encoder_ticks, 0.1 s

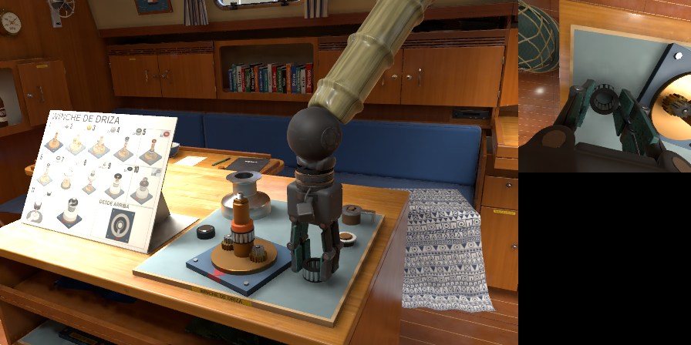R joints 124 20 35 108 -63 -44 -23, 696 -87 46, 0 1 -100, 99 -10 -1, 43. Torso joints 667. Base. Camera 446 522 435, 48 -82 -32, -87 -49 -5
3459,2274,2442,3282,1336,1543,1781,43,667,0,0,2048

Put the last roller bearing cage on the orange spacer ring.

3483,2287,2458,3283,1358,1511,1764,37,667,0,0,2048
